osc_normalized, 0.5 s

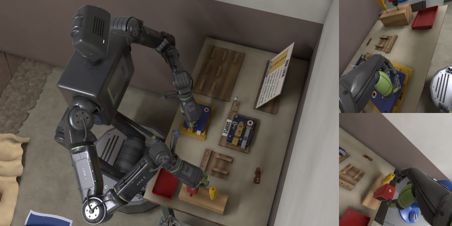R 475 -243 248, -1 0 -100, 100 -3 -1, 59, tips 15 10 124, 23 84 125, 6 84 125, -10 40 66, -22 39 60. L 344 70 47, -13 -1 -99, -76 65 10, 0, tips 17 -35 107, 19 -53 108, 7 -45 63, -10 -42 56, -22 -42 51. Base. Camera 669 -725 1755, -22 42 -88, 94 33 -7

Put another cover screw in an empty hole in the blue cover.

[0.000, 0.000, 0.000, 0.000, 0.000, 0.000, -0.23, 0.000, 0.000, 0.000, 0.000, 0.000, 0.000, 0.000, 0.000, 0.000, 0.000, 0.000, 0.000, 0.000, 0.000, 0.000, -0.013, 0.011, -0.012, 0.076, -0.072, -0.014, 0.99, 0.000, 0.000, 0.000, 0.000, 0.000, 0.000, 0.000, 0.000, 0.000, 0.000, 0.000, 0.000, 0.000, 0.000, 0.000, 0.000, 0.000, 0.000]
